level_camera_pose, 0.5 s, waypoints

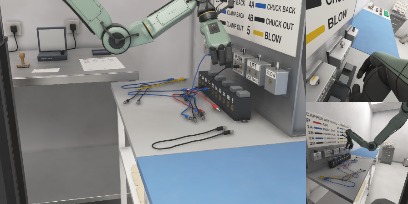R 255 299 1309, 22 95 24, 12 22 -97, 8, tips 22 37 129, 23 76 131, 8 53 89, -14 48 80. Base. Camera 477, 0 32 95, 100 1 0
R564575577522595524512522403008t500500500i500500500m500500500r500500500 B500500500

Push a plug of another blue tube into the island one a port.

R547595575525597501499502400008t499499500i500501500m500500499r501501499
